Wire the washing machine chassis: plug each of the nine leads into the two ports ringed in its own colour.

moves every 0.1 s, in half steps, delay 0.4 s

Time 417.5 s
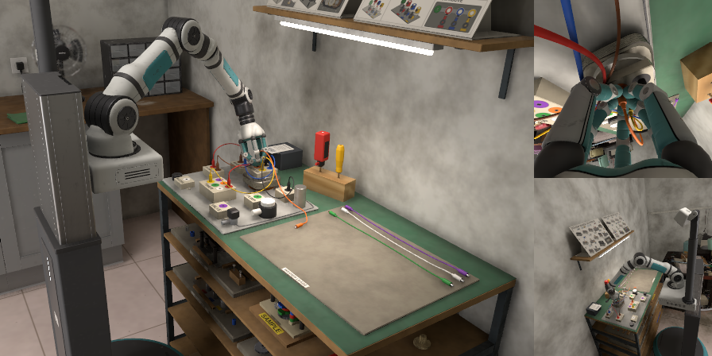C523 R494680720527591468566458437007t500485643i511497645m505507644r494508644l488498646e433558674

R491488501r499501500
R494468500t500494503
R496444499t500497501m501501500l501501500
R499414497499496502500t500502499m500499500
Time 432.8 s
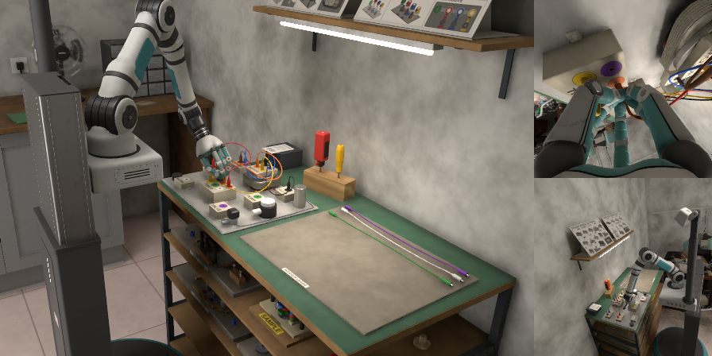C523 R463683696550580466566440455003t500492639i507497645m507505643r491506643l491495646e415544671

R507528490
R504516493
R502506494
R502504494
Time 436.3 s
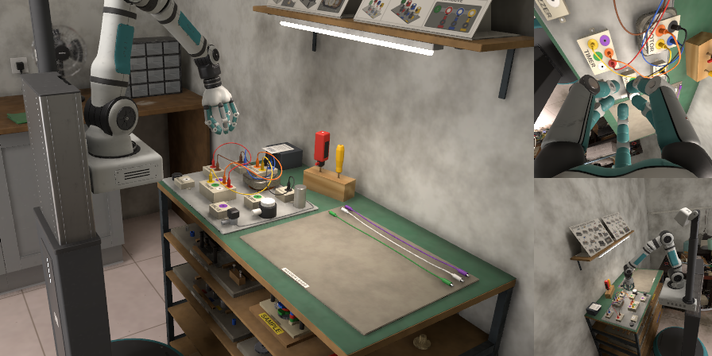C523 R465637694520598500579484441027t500479647i520494646m513517646r487518647l479494647e403520628

R618558452502512507500
R614562452502512507500
R612564452501512509500
R612564452501512511500
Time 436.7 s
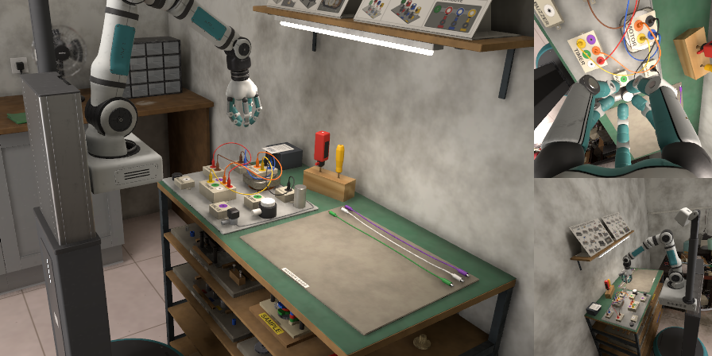C523 R485632686509599512576501435027t500479647i520494646m513517646r487518647l479494647e407520624

R609568453501514511500
R607572454501514509500
R604576456501512509500
R602580457501510509500
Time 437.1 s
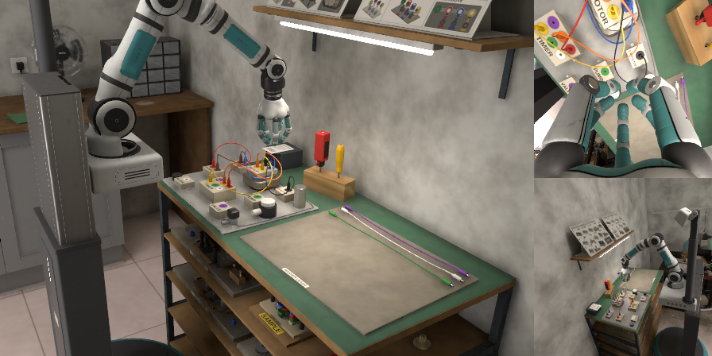C523 R510645677502599513569508428027t500479647i520494646m513517646r487518647l479494647e428527630

R597584459501510509500
R594588461501510509500
R589590463500508506500
R580584467499506502500
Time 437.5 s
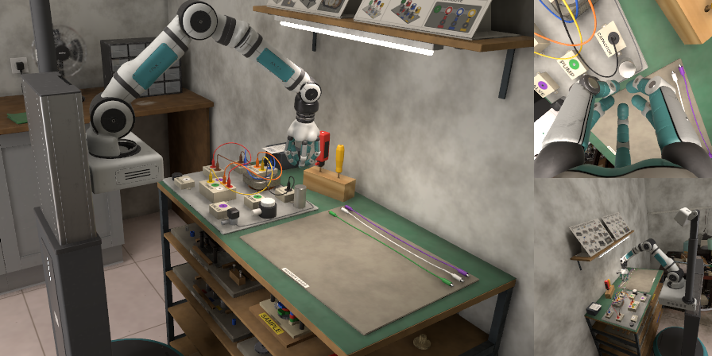C523 R533660667495599514561514422027t500479647i520494646m513517646r487518647l479494647e451542631

R565570473500506500500
R543548482
R519522493
R503502499
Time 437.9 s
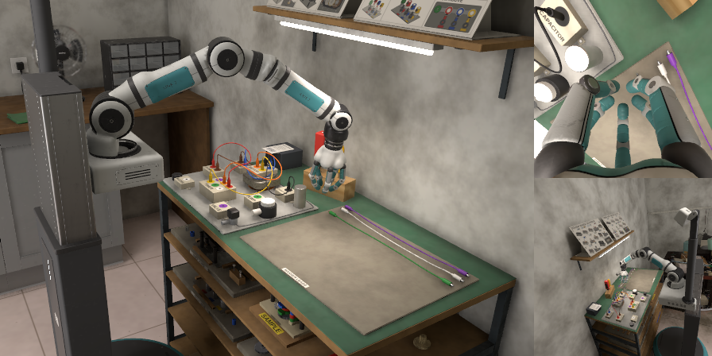C523 R553679659489598515555519419027t500479647i520494646m513517646r487518647l479494647e470567630

hold
hold
hold
hold
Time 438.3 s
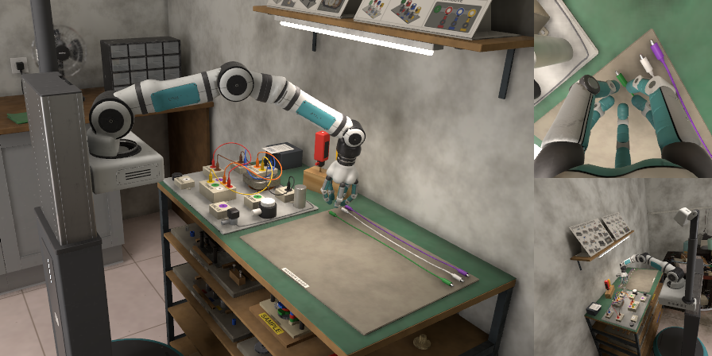C523 R561688656490598516554519418027t500479647i520494646m513517646r487518647l479494647e476584628

R497498501
hold
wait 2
R497518501500502500500
R497538501
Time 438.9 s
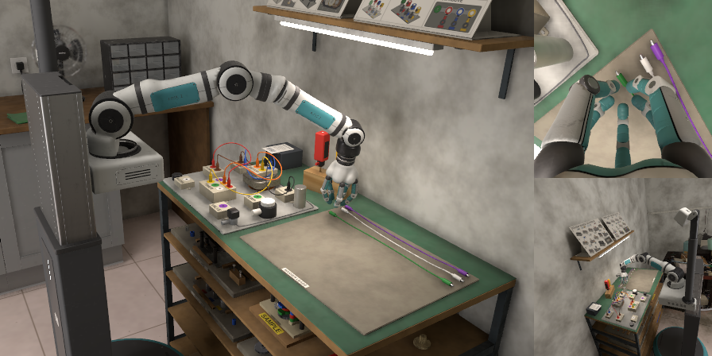C523 R561688656490598516554519418027t500479647i520494646m513517646r487518647l479494647e476583628

R497544501500502500500
R498534499
R498524499
R498516499
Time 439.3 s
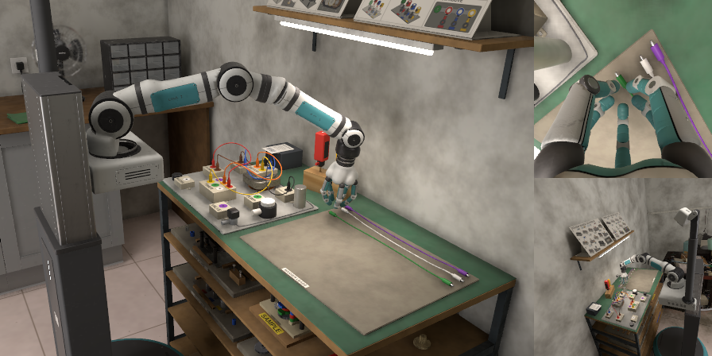C523 R561691657490598516553519417027t500479647i520494646m513517646r487518647l479494647e476584628

R498510499
R497506501
R495502503
R495502503
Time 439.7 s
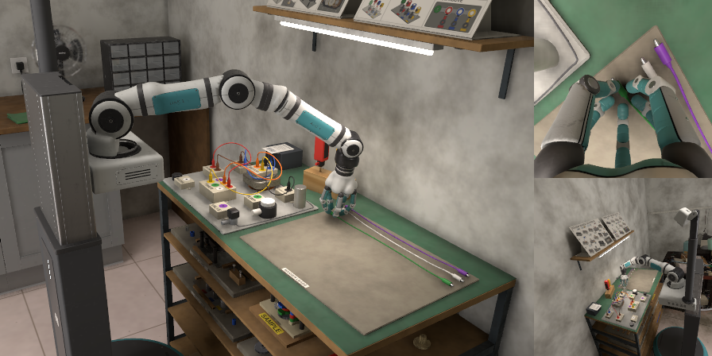C523 R561698657490598516552519417027t500479647i520494646m513517646r487518647l479494647e478590629

R494502505
R494502506t500498501
hold
Rt500497501
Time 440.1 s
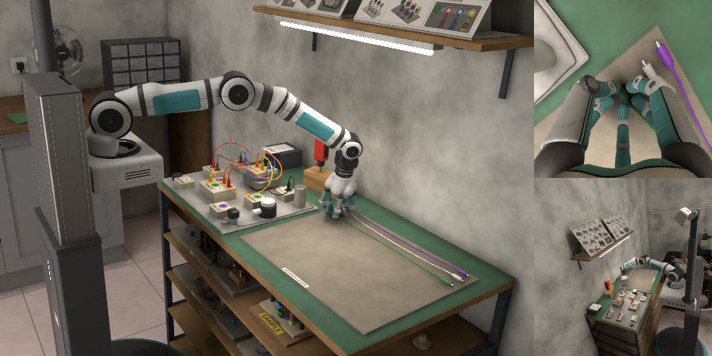C523 R561699657490598516552519417027t500480646i520494646m513517646r487518647l479494647e478591629

hold
R496500499
Rt500498501
Rr501499500
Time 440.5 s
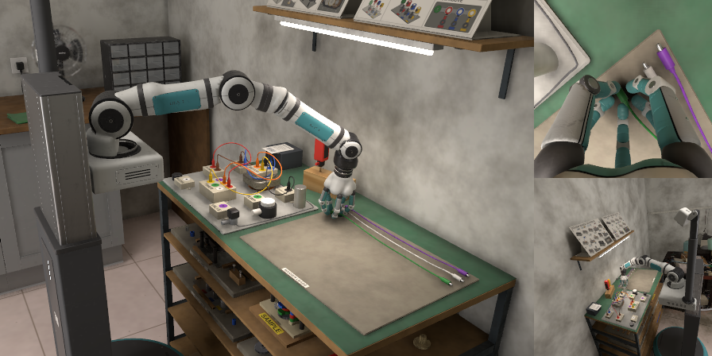C523 R560699658490598516552519417027t500480646i520494646m513517646r487518647l479494647e478591629

R496500501t500499500i496501500m497497500r503496500l504501500
R495500503i495501500m497496500l505501500
R494498505m497496500r503495500
R494498505i495502500m497496500r503495500l505501500
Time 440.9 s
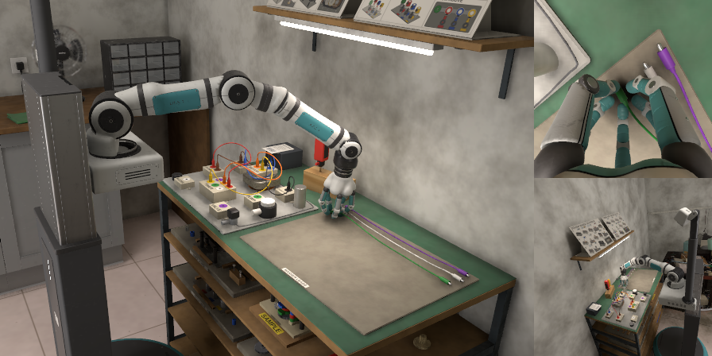C523 R560699658490598516552519417028t500478646i520494646m513517646r487518647l479494647e478590629

Ri495502500m497496500r503495500l505502500
R495496503i495502500m497496500r501499499l505502500
Ri495502500m500500499l505502500
R497494501i494502500l506502500
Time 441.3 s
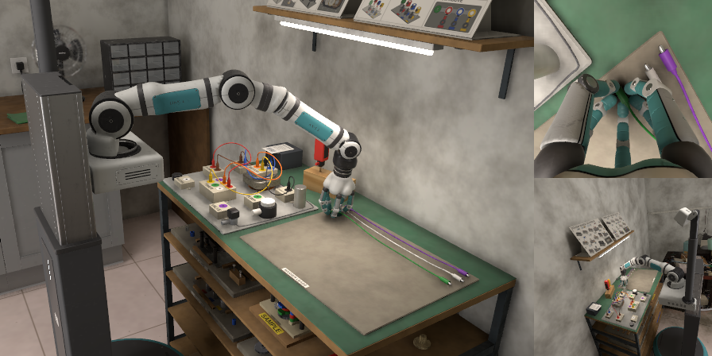C523 R560699659490598516552519417022t500478646i516495647m510514647r490514647l483494647e477590630

R498492499t500510496i486504491m490487491r511487491l514505491
R498490499t500523487i469510474m479472476r521472476l531510474
R498488499t500532477i458513453m473463457r527463457l542513454
R498486499i458516451m473466457r527465457l542515452
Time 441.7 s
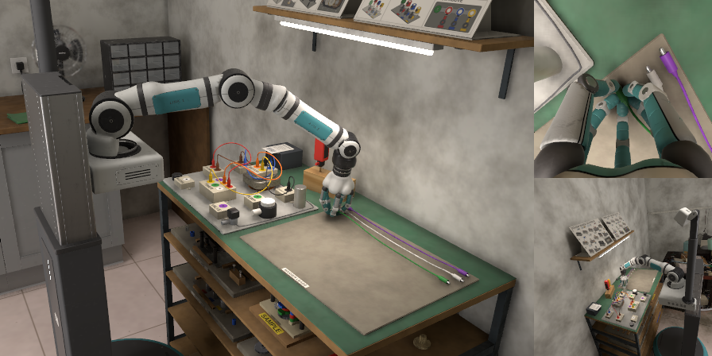C523 R559699659490598516552518417020t500477646i512496648m510512647r490512647l487496648e477589630

R499482497i458516452m473467457l542515453
R499476497t500522483i458517453m473468458l541515454
R498464499
R498458499
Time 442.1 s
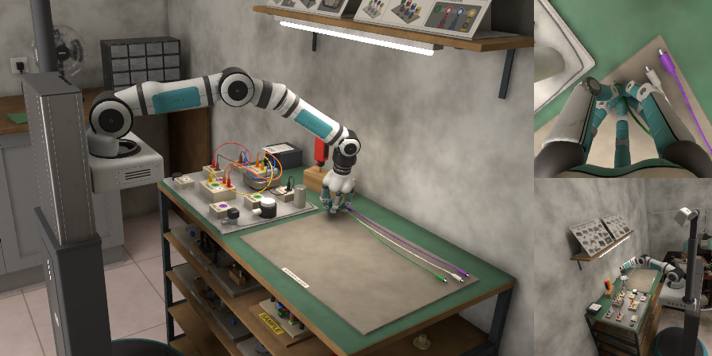C523 R559697660490598516552519417005t500488641i510494647m508506644r494507644l490495646e477588630

R498466499
hold
R498496499
hold
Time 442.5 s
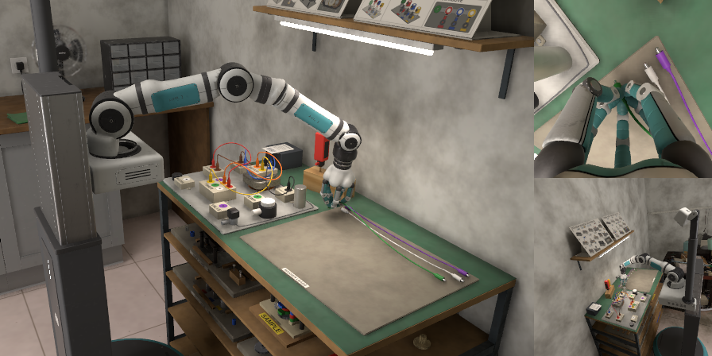C523 R559691659490598516552518417003t500489641i510493647m508505644r495507644l490496646e476585630

hold
hold
hold
R482464503496500499500
R467430506491502495500
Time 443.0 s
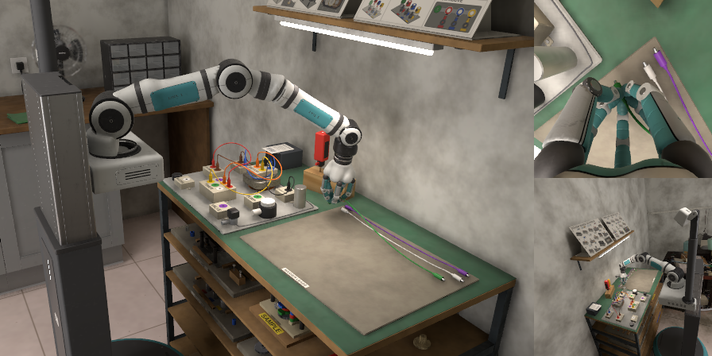C523 R559689659490598516552518417003t500489641i510493647m508505644r495507644l490496646e476582630

R450402513484504491500
R434400515476506488500
R422402519471508485500
R409416521469510484500
R396438524468510481500
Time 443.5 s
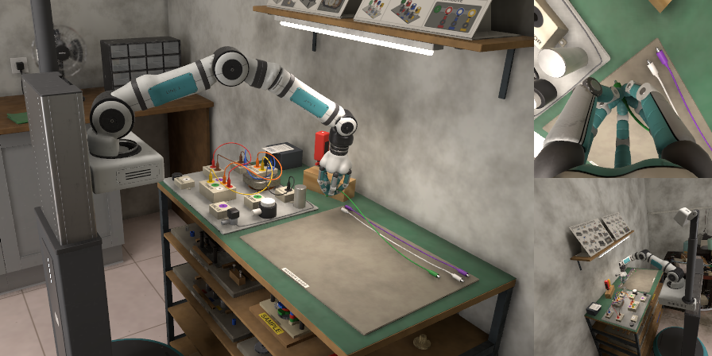C523 R555679660493599511552514416003t500489641i510493647m508505644r495507644l490496646e472574631

R387460527466510481500
R380486529465510478500
R380508529465510478500
R385534526469508480500
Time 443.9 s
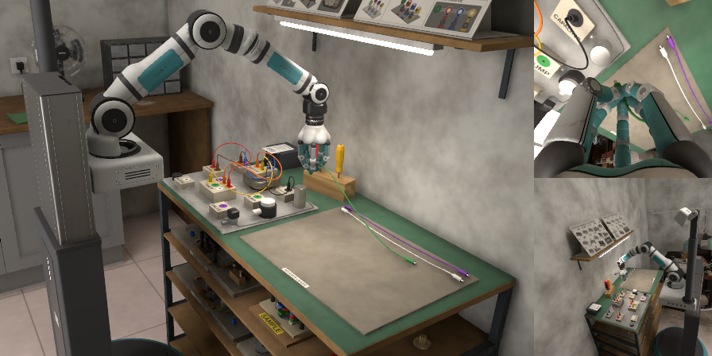C523 R538661664504600491547490412003t500489641i510493647m508505644r495507644l490496646e456549636

R396554524473508481500
R412570518476508484500
R433578514481506488500
R453570508490504493500
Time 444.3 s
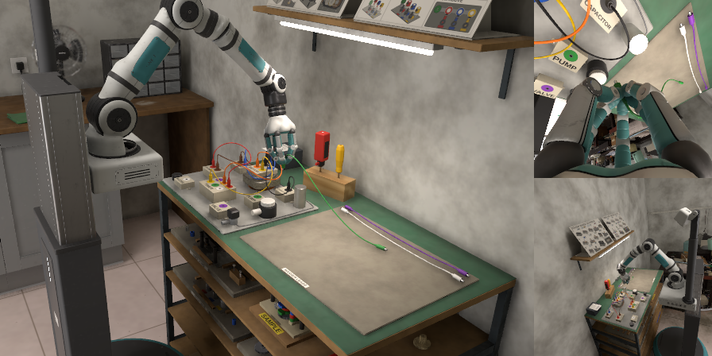C523 R514659669519592466537462415003t500489641i510493647m508505644r495507644l490496646e439537643

R472554504495502496500
R485528500
hold
hold
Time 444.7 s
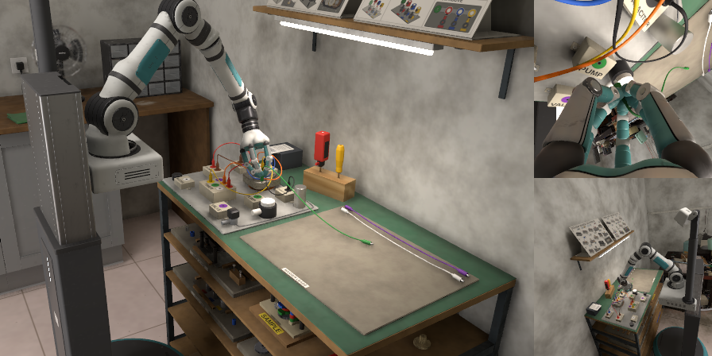C523 R497674673527583451528445422003t500489641i510493647m508505644r495507644l490496646e435542655

R501498496
hold
hold
hold
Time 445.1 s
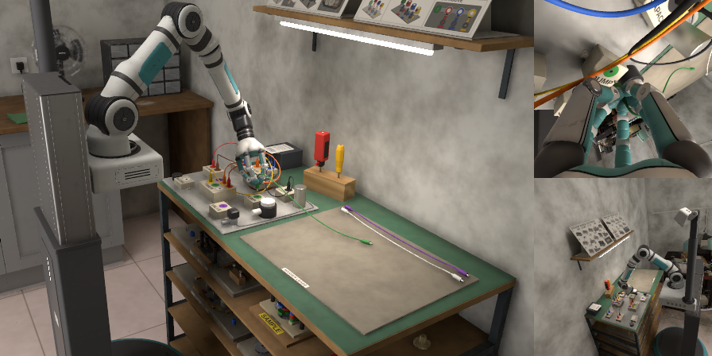C523 R494679674527582450527443422003t500489641i510493647m508505644r495507644l490496646e436546660

R501498496
hold
hold
hold
R497504495503500499500
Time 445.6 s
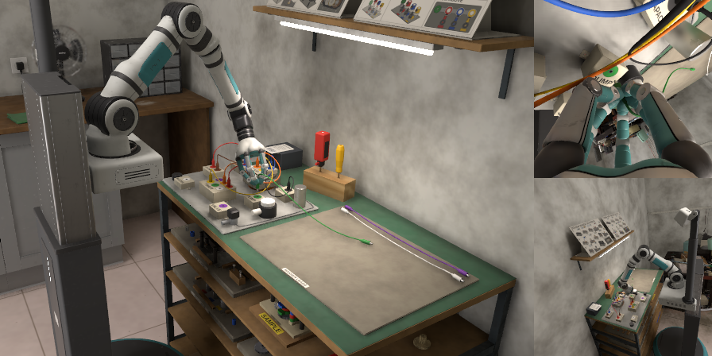C523 R494679674527582450527443422003t500489641i510493647m508505644r495507644l490496646e436546660

R497510495
R499516496
R499520497
R499518497
R499512497
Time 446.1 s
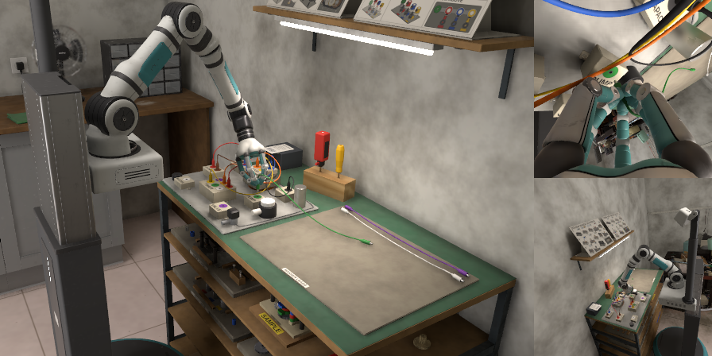C523 R494680673528582451527444422003t500489641i510493647m508505644r495507644l490496646e436546660

R501508498
R501510498
R501512498
R499516496
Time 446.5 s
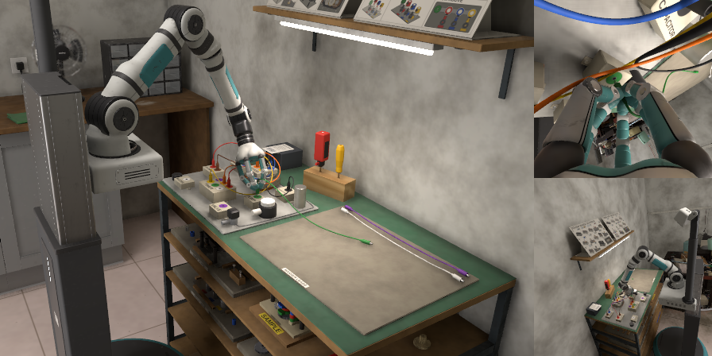C523 R494684673528582450527444422003t500489641i510493647m508505644r495507644l490496646e438548661

R500520494
R501524492
R503524490
R504530489
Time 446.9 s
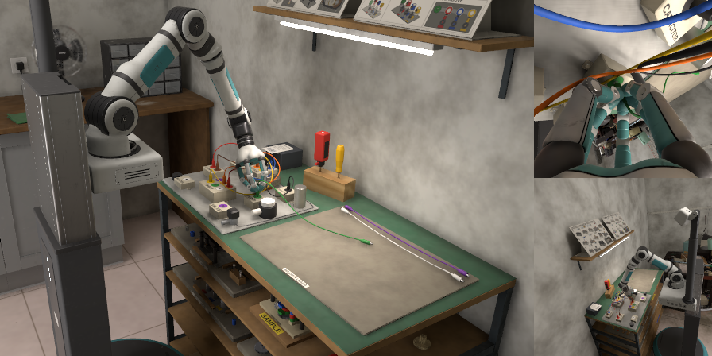C523 R495686673528582451527444422003t500489640i510493647m508505644r495507644l490496646e439550662

R504532489
R503528490
R502518492
R499506496
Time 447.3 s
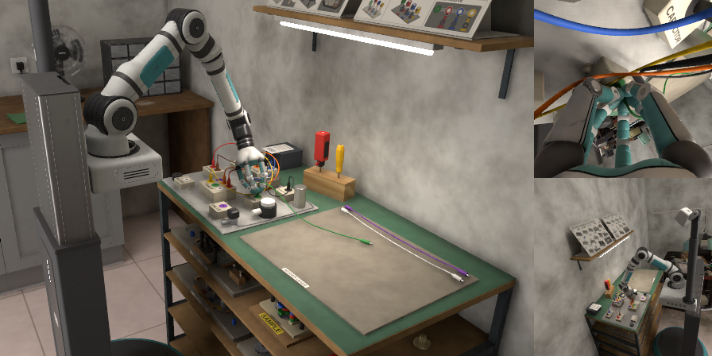C523 R495688673528582451526444422004t500490640i510494647m508506644r495508644l490497646e439551663

R499504496
hold
hold
R499500496
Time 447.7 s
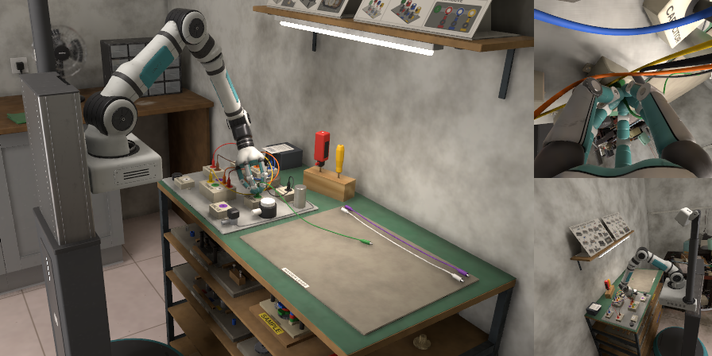C523 R494687673528582451526444422004t500490640i510494647m508506644r495508644l490496646e439551663

R499496496
hold
R499496496
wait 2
Rt500519486i461516459m475471464r522469464l538514461
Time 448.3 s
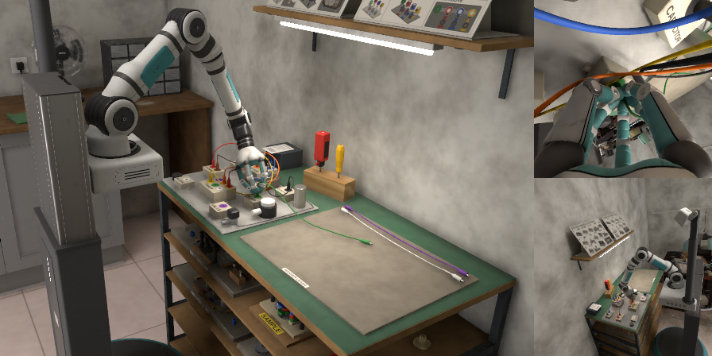C523 R495687673528582451527444422003t500489641i510493647m508505644r495507644l490496646e439551662

Rt500509495i477511479m485485483r512483483l522508480
Rt500495504i501503496m499504499r498503499l499501497
Rt500490506i510500500m505512503r493510503l490498501
Rt500488506i512500500m505513503r492512503l488497501
Rt500489505i512500502m505512503r493510503l488497502
Rt500496501i505500501m502505501r497504501l495499501
Rt500501499i501500500m500501499l499500500
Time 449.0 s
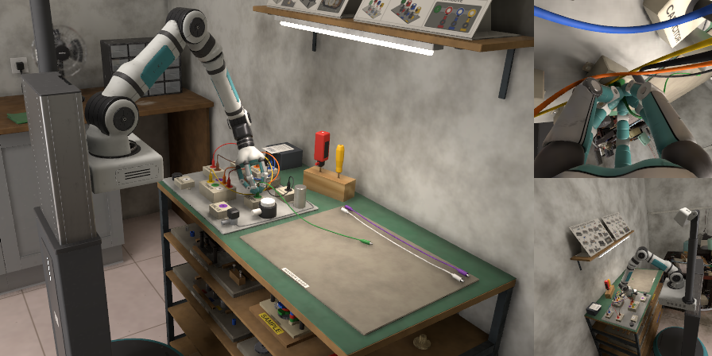C523 R494687673528583451527444421005t500488642i511493646m509506644r494508644l489495645e439550662

R500496500i498500500m499498500l502500500
R499490502
R499474502m500499500l501500500
R501454498
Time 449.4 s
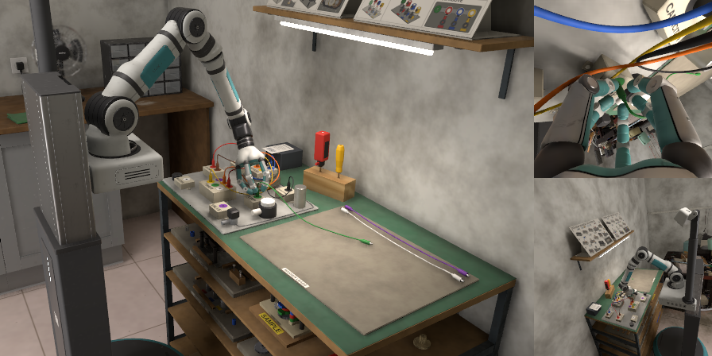C523 R494687673528582451527444422031t500476648i522494647m513519647r487518647l478493647e439550662

R509430490499494504500
R526412479497484510500
R546420462494468519500
R565450447490450530500
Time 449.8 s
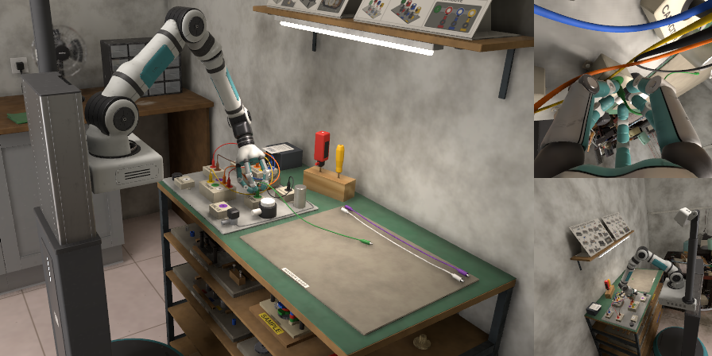C523 R495685674528582451527444422028t500478646i521494647m512517647r487518647l479493647e438549662

R575478442488436538500
R572490445487432540500
R564494449488430538500
R559496454488430536500
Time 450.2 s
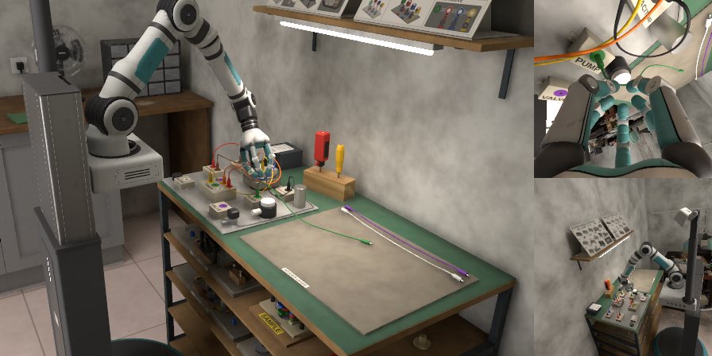C523 R500669670528583452540445427028t500478646i520494647m513517647r487518647l479493647e434540653

R556496455489428534500
R554496456490428532500
R554498456490428532500
R553500458488428530500
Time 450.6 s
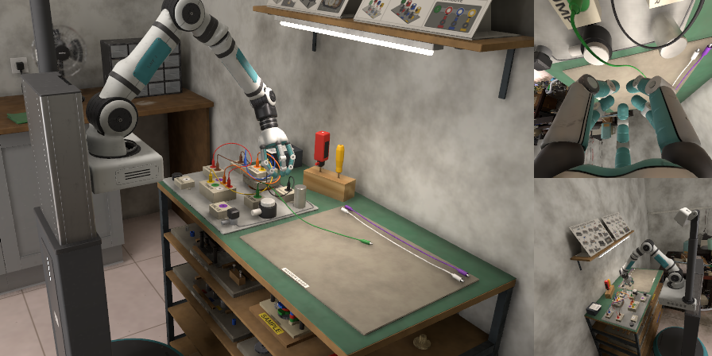C523 R515666659525587458582458461028t500478646i520494647m513517647r487518647l479493647e440539644

R551500459488426530500
R549498459491426529500
R551498459491426529500
R551500459492424527500
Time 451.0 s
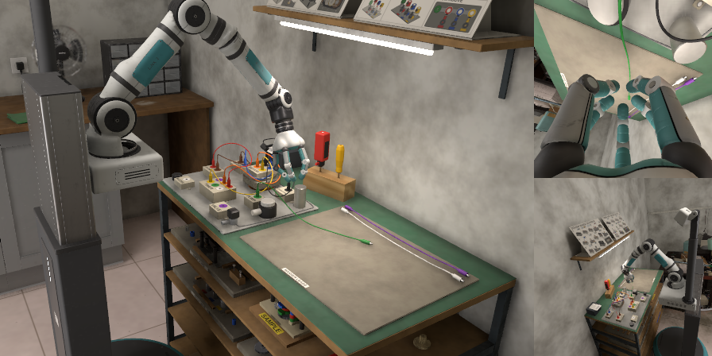C523 R527666650523590464597480512028t500478646i520494647m513517647r487518647l479493647e445540638

R548502461492424525500
R549504459493424523500
R551506459493424523500
R551512459493422523500
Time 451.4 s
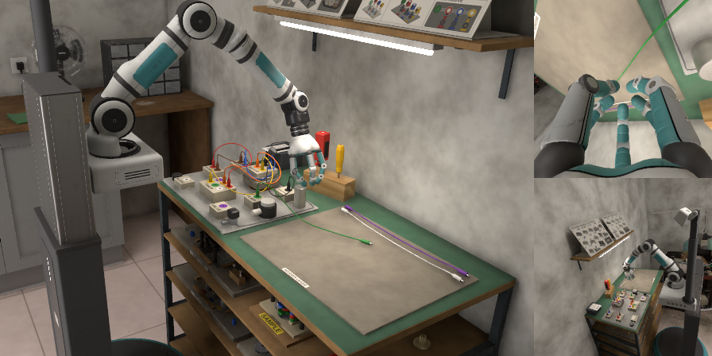C523 R538666642521593469579502561028t500478646i520494647m513517647r487518647l479493647e450543633

R551516459493422521500
R551520458495422517500
R553524458495422517500
R554530456493422515500
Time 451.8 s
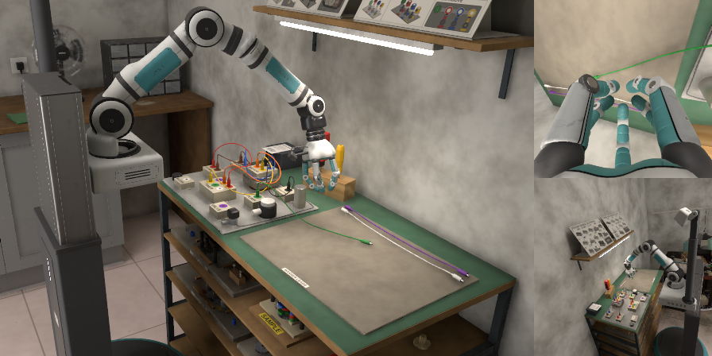C523 R549667634520595476533517593028t500478646i520494647m513517647r487518647l479493647e457548628

R556540455493422515500
R559550454496420513500
R556556455496430511500
R551556459498448506500
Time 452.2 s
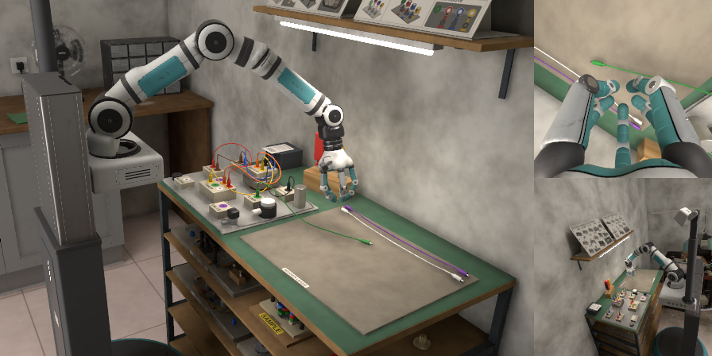C523 R560672625517597483475521595028t500478646i520494647m513517647r487518647l479493647e464556623

R534542473499468502500
R514518488500486500500
hold
hold
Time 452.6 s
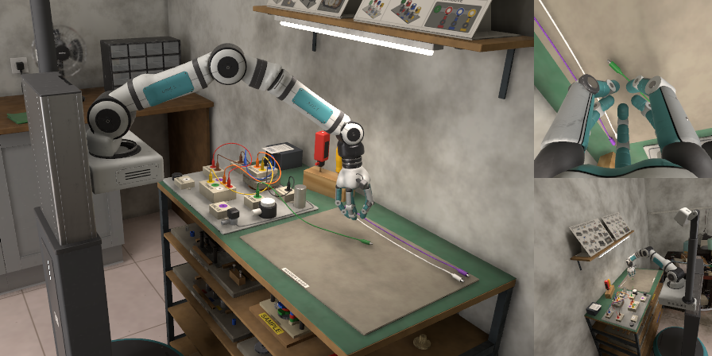C523 R573682616515598488428519566028t500478646i520494647m513517647r487518647l479493647e474572617

hold
hold
hold
R497496503
